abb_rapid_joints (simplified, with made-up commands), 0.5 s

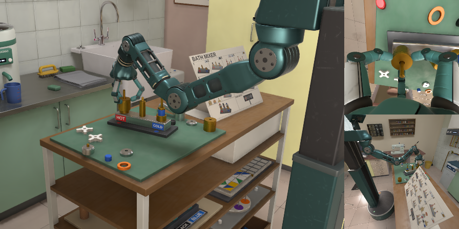R joints -6 52 79 -9 -92 -170, 659 41 100, 0 -1 -100, -99 14 0, 44, tips 0 -30 137, 27 16 137, -26 15 137. Torso joints 612. Base. Camera -417 900 568, 65 -68 -35, -71 -70 4
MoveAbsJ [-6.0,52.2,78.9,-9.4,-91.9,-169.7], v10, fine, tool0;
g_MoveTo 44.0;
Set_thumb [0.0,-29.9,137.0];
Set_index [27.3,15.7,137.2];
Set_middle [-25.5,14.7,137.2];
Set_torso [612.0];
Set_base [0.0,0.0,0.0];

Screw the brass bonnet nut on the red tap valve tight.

MoveAbsJ [-8.8,54.1,74.2,-25.5,-95.4,-148.6], v150, fine, tool0;
g_MoveTo 25.6;
Set_thumb [0.0,-15.0,129.2];
Set_index [7.4,3.7,124.9];
Set_middle [-4.7,3.3,123.1];
